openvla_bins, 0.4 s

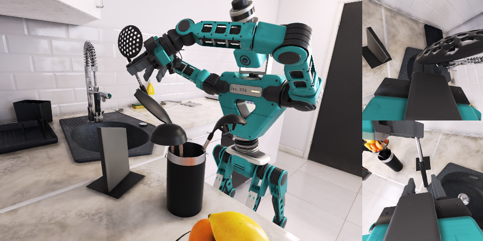R -110 -167 772, -28 81 -51, -94 -12 32, 44. L -159 -167 648, -85 49 17, -30 -73 62, 8. Camera 1279, 3 -96 -28

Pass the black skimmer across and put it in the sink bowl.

116 160 107 128 127 129 118 128 128 128 128 128 128 0
